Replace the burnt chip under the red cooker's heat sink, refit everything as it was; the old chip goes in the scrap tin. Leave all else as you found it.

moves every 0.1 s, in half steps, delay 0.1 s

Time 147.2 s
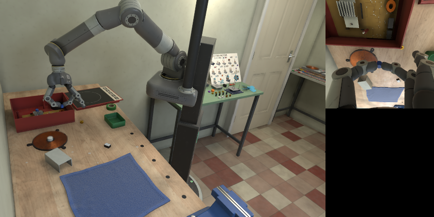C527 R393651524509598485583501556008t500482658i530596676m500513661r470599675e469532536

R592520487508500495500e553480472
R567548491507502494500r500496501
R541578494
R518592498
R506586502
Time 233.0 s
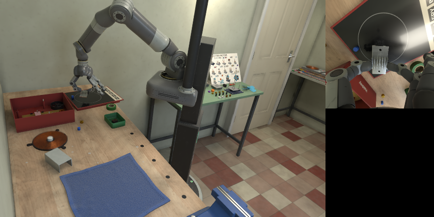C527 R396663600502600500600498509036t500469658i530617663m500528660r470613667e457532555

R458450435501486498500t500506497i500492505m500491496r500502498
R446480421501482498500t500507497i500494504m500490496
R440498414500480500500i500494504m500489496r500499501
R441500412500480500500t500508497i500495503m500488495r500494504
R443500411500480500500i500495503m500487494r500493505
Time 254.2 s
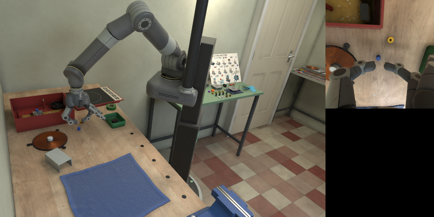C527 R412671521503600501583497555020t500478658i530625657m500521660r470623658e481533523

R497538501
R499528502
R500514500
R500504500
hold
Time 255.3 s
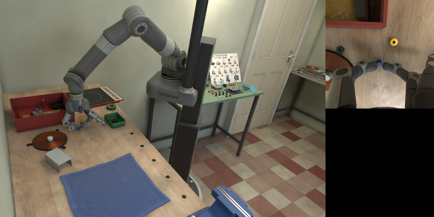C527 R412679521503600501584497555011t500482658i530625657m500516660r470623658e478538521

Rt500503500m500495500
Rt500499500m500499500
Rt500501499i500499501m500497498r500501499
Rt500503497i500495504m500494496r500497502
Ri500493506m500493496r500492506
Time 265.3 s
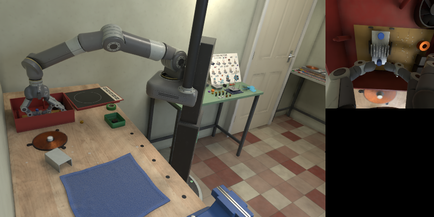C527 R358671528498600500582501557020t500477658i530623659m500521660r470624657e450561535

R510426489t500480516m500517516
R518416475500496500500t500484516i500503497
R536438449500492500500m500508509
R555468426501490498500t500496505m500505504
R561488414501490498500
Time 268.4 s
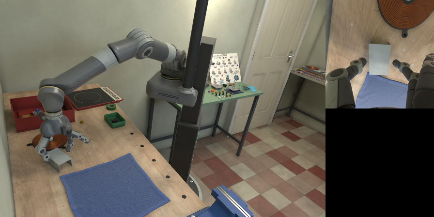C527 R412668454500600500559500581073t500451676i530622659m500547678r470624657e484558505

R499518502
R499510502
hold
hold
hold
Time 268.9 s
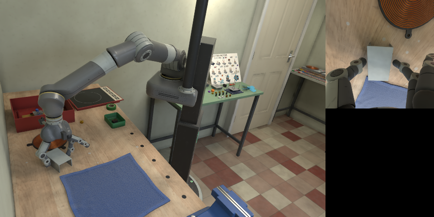C527 R411674454500600500559500581073t500451676i530622659m500547678r470624657e484560505

Rt500506492i500502498m500495493
hold
Rm500495493
Rt500505492i500503497m500496492
Rm500496493
Rt500503495m500496493
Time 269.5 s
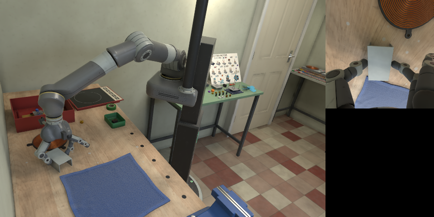C527 R411674454500600500559500581061t500457668i530621660m500541671r470624657e484560505

Rt500500503i500503497m500498502r500500501
Rt500501505i500501499m500494502r500496504
Rt500504505i500496503m500491502r500493506
Ri500493505m500491499r500493506
Rt500507497i500493505m500491496r500492506
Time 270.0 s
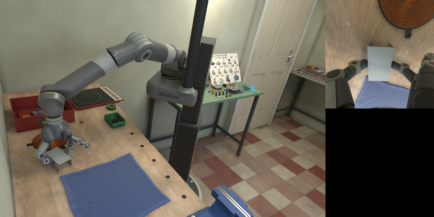C527 R411674454500600500559500581057t500458667i530620661m500538668r470623659e484560505

Ri500496503r500492506
Ri500499500r500492506
Ri500501499m500492497r500492505
Ri500501499r500492505
R500490500r500492505
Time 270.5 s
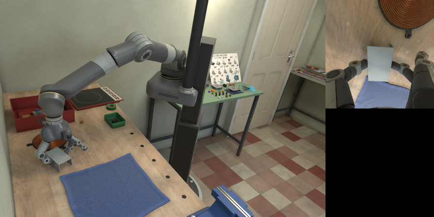C527 R411674454500600500559500581055t500459667i530605672m500537666r470610669e484560505

R500476500r500492505
R502454501
R502432501
R494416511
R481412527500504500500
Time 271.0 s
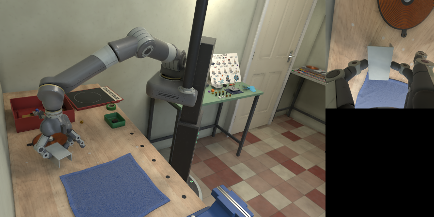C527 R412664454500600500559500581055t500459666i530603673m500538666r470600675e485555506

R465430549501506498500
R449464571501508498500
R437490585500510500500
R438498588500510500500
R440498589500510500500
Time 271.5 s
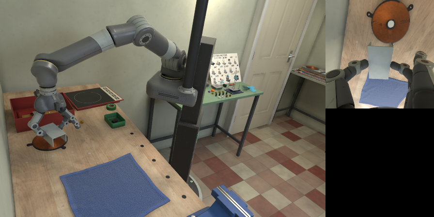C527 R401650469500600500564500577055t500459666i530603673m500537666r470599675e481545513

R438500588500512500500
R436500587500512500500
R438500588500510500500
R440500589500510500500
R438500588502510501500
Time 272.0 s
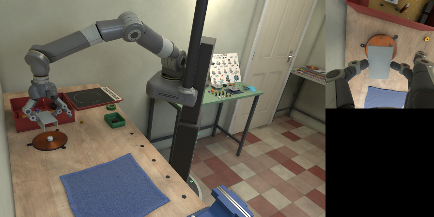C527 R383649493500600500571500570055t500459666i530603673m500537666r470599675e471544522

R438500588502510501500
R439500586500512500500
R438498588500512500500
R437500590499510502500
R439506584499510502500
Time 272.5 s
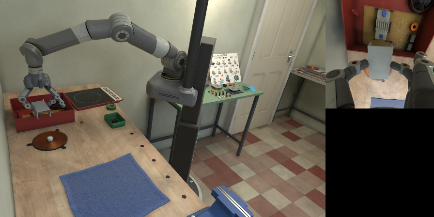C527 R366650518501600500578499562055t500459666i530603673m500537666r470599675e458549533

R443516581500510500500
R456540563500508500500
R478572532
R495578507
R501560498
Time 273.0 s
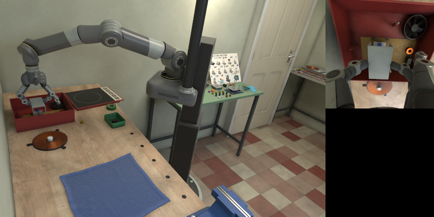C527 R353659536501600500583499556055t500459666i530603673m500537666r470599675e446559542

R501534498
R500514500
hold
hold
hold
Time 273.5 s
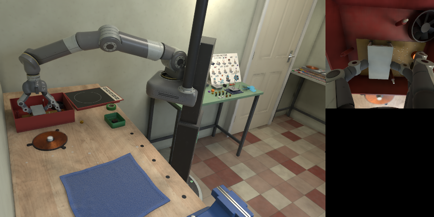C527 R353668536500600500583500556055t500459666i530603673m500537666r470599675e445564542

R500498500
R500498500498500499500
R500498500496500499500
R500498500496500499500
R500500500496500499500
R500504500
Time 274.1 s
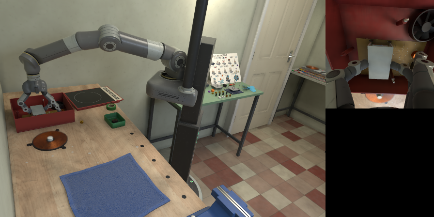C527 R353668536501600498583500556055t500459666i530603673m500537666r470599675e445564543

R499510502498500499500
R500514500
R500510500
hold
hold
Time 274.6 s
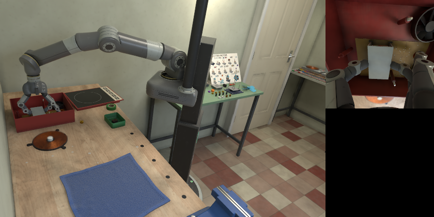C527 R353670536502600496583501556055t500459666i530603673m500537666r470599675e444565544

Rt500505499i500504498m500494499
Rt500502500i500501499m500498500
Rt500499501i500499500m500501501
Rt500498504i500499501m500502504
Rt500498505i500496502m500503506
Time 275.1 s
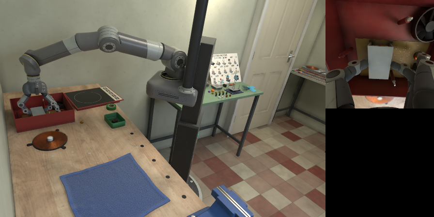C527 R353670535502600496583501556058t500458667i530603673m500539667r470599675e444565544

Rt500497506i500497502m500504507
Rt500496507i500511493m500506508r500512492
Rt500497505i500515490r500519488
Ri500516489r500519487
Rt500499501i500513490r500513490
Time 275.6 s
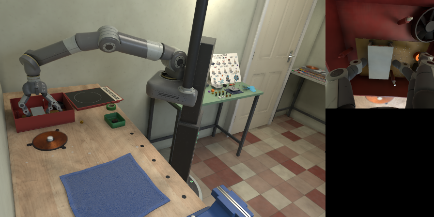C527 R353670535502600496583501556072t500452676i530612667m500547678r470613667e444565544

Rt500499500i500509492
Ri500506495r500505496
Ri500504496r500503497
Rr500505496
Rr500505495
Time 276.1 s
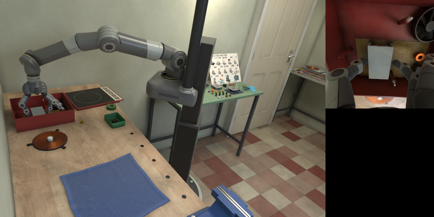C527 R353670535502600496583501556073t500451676i530622660m500547678r470619662e444565544

R500496500t500504494m500496494
R500478500t500509489m500488482r500502498
R503454499t500512483m500488483
R509432493t500511486m500490489
R515422482t500508491m500492497
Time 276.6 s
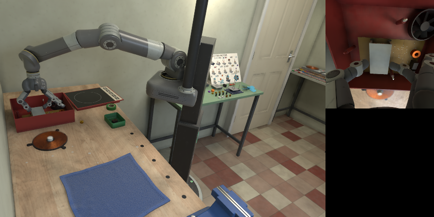C527 R353663535502600496583501556050t500461664i530621661m500534662r470621660e445562544

R532438459t500505496m500496499e538458467
R549464435502500501500m500495500e548462451
R560484422504502499500t500502500
R561494420t500495505i500504497m500495498r500502498
R560500422502500501500t500503501m500499499r500504497
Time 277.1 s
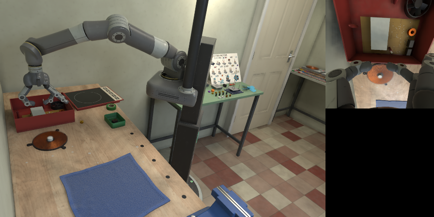C527 R365651520501600498583501556035t500468657i530621660m500527661r470622659e456550534

R560502422502500501500i500504496
R563498421i500502498r500503497
R560502422503500499500m500501501r500501499
R557516427
R551534436502502501500
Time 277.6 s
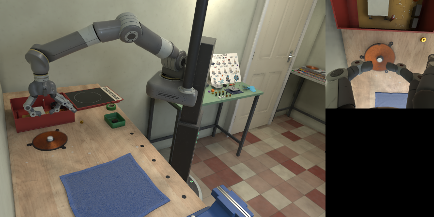C527 R382652498500600499583500556032t500471658i530625657m500526660r470625657e469546523

R532558460
R510574489
R499566502
R497544503
R500520500
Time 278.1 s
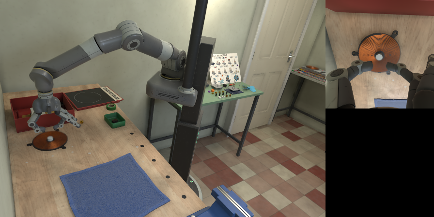C527 R387668491500600500584500555032t500471658i530625657m500527660r470625657e472552516

R502506501
hold
hold
R500514500500502500500
R499530502
R499540502500502500500
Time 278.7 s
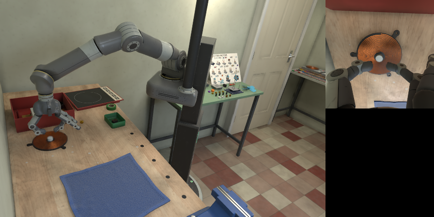C527 R387671491500600500584500554032t500471658i530625657m500527660r470625657e471555516

R499538502
R500530500
R500520500
R500510500
hold
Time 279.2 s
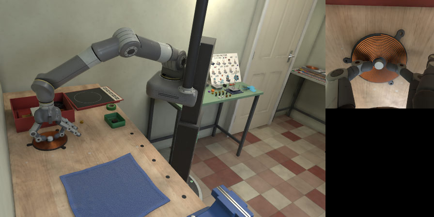C527 R387680491500600500584500554032t500471658i530625657m500527660r470625657e469560515

hold
Rt500504500m500496500
Rm500495500
Rt500504500m500495500
Rt500504500m500495500
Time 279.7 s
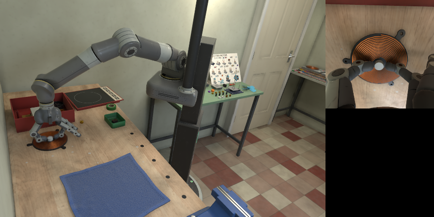C527 R387680491500600500584500554026t500474658i530625657m500523660r470625657e469560515

Rm500495500
Rt500498500m500495500
Rt500500499i500499501m500497499
Rt500505497i500494505m500491495r500495505
Rt500511495i500493506m500485491r500493506
Rt500512494i500493506m500483490r500493506
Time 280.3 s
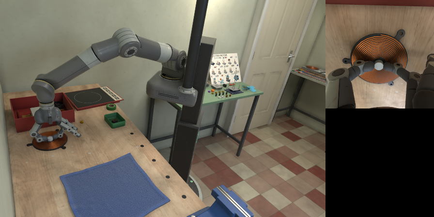C527 R387680491500600500584500554021t500475658i530624658m500518660r470624657e469560515

Rt500512495i500492506m500482491r500492506
Ri500492506r500492506
Ri500492506r500492506
Ri500492505r500492505
Ri500492505m500482490r500492505
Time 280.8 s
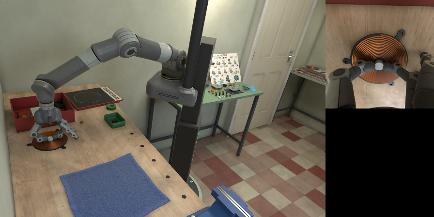C527 R387680491500600500584500554018t500477657i530611668m500518660r470611668e469560515

Ri500508495r500508494
Ri500511492r500511492
hold
Ri500507494r500510492
Ri500505496
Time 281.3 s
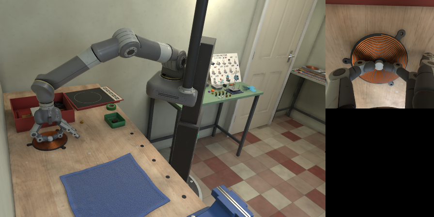C527 R387680491500600500584500554018t500477657i530616664m500518660r470619662e469560515

hold
Ri500505496r500502498
hold
hold
hold
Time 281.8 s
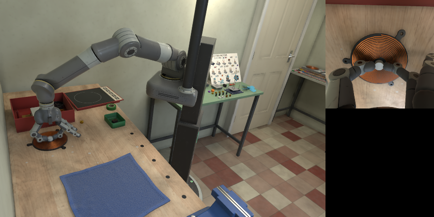C527 R387680491500600500584500554018t500477657i530622660m500518660r470624658e469560515

R499486502
R499468502
R500444500
R500426500
R499410504
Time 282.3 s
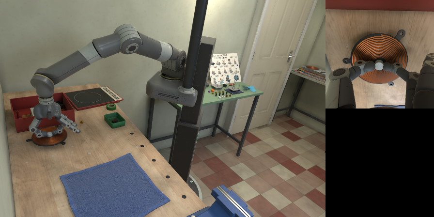C527 R387672491500600500584500554018t500477658i530622660m500518660r470623659e470556515

R494406511
R475420533
R458442557
R445470574501498498500
R441490579
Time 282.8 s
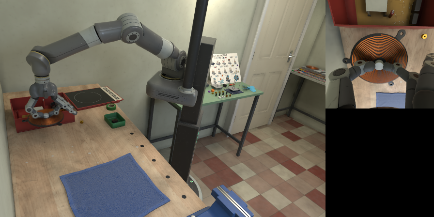C527 R380652500500600500584500554018t500477658i530622660m500518660r470623659e471546521

R440500582500498500500
R439500580
R440498582500498500500
R440496582
R440498582499498502500
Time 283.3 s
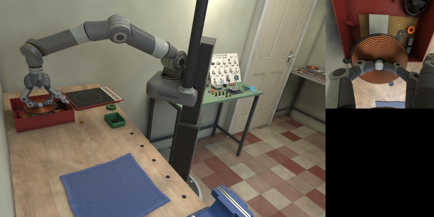C527 R364652523501600500583499556018t500477658i530622660m500518660r470623659e457550532

R441502579499498502500
R453520566
R463536548
R480542527
R492536510
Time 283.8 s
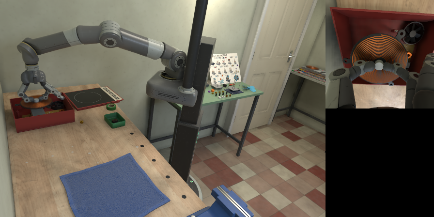C527 R350658540501600500583499556018t500477658i530622660m500518660r470623659e445559544

R500518500
hold
hold
hold
R500502500500498500500
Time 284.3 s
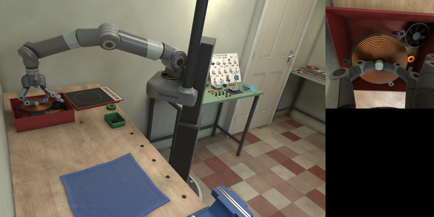C527 R350661541500600500583500556018t500477658i530622660m500518660r470623659e444562545

R500506500501496503500
R500510500
R500512500
R500514500
R500512500
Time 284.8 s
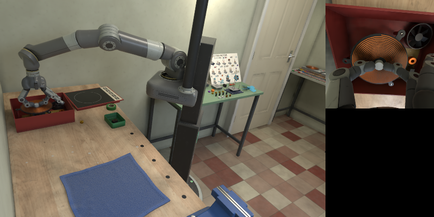C527 R350664541499600501582500558018t500477658i530622660m500518660r470623659e444563544

R502506501
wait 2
R500500500t500508496i500503497m500486493r500502498
Rt500503499i500501499m500495498r500501499
Rt500499500i500500501m500501500r500501500
Rt500498500i500501500m500502500r500501499
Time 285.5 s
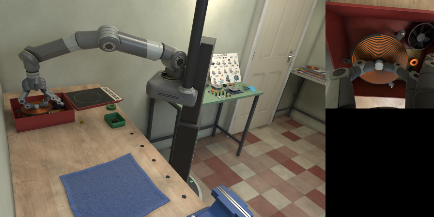C527 R350666541499600500582500558018t500476658i530622660m500518660r470623659e444564544

Rt500497500m500503500
Rt500496500i500500501m500503500r500501500
Rt500494501i500502499m500507500r500501499
Rt500496500i500502498
Rt500499500r500501499
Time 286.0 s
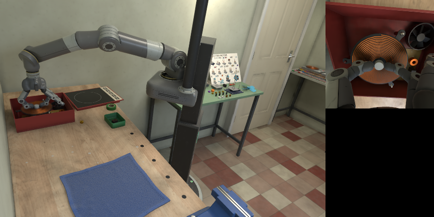C527 R350666541499600500582500558027t500472658i530622660m500523660r470624658e444564544

Ri500502498r500503497
Rm500502500
Ri500501499
Rr500504496
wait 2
R502476501t500501500m500499500r500503497
R501454504500496500500t500505498i500497503m500492497r500501499
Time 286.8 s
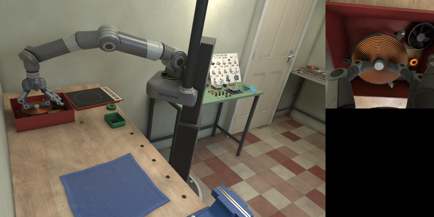C527 R350666541499600500582500558034t500471658i530624657m500528660r470622660e444564544

R498436523500476500500t500512495i500493506m500481492r500498501
R496434545501452498500t500502500i500501500m500498500r500504497
R493454566501432498500t500503499i500500499m500496499r500504497
R493482578501418498500t500497503i500504496m500507505r500503497
R493498583501412498500m500504503r500504496
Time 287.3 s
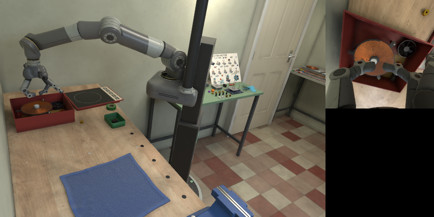C527 R349652547499600501564500577017t500477656i530621660m500517657r470619662e444555551

R492500585503410499500
R494500585503408499500
R494498585500406500500
R494498585500408500500
R494500585502410501500
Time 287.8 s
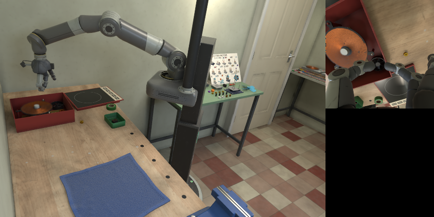C527 R347651573499600501474498597024t500475658i530624657m500522660r470624657e441550567

R493500583502410501500
R493500583502410501500
R495512579501416503500
R495534573499424502500
R497558550500446500500
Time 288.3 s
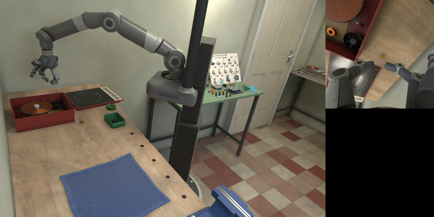C527 R345652596497600501410497543024t500475658i530624657m500522660r470624657e440549584

R496578522502476501500
R499574502
R501554496
R502528501
R502510501
